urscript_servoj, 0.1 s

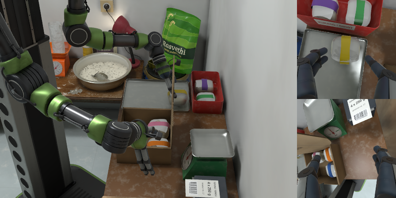R joints -6 19 66 63 -89 63, 582 -6 187, 17 44 -88, 40 -85 -35, 126, tips 0 -75 146, 12 74 147, -12 74 147. L joints 58 -14 93 46 -75 52, 344 462 89, 32 28 -91, 64 -77 -2, 92, tips 0 55 145, 12 -54 146, -12 -54 147. Torso joints 829. Base. Camera 1142 -751 1098, -49 63 -60, 79 61 0
servoj([-0.1114, 0.3257, 1.1550, 1.1044, -1.5563, 1.1049]) # right
rq_move(0) # right
set_thumb([0.000, -0.075, 0.146]) # right
set_index([0.012, 0.074, 0.147]) # right
set_middle([-0.012, 0.074, 0.147]) # right
servoj([1.0072, -0.2448, 1.6151, 0.8107, -1.3139, 0.9001]) # left
rq_move(69) # left
set_thumb([0.000, 0.055, 0.145]) # left
set_index([0.012, -0.054, 0.146]) # left
set_middle([-0.012, -0.054, 0.147]) # left
set_torso([0.829])
set_base([0.000, 0.000, 0.0000])

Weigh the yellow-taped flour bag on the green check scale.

servoj([1.0046, -0.2399, 1.6058, 0.8115, -1.3096, 0.8990]) # left
rq_move(67) # left
set_thumb([0.000, 0.057, 0.145]) # left
set_index([0.012, -0.056, 0.146]) # left
set_middle([-0.012, -0.056, 0.147]) # left
set_base([0.000, 0.000, -0.0003])
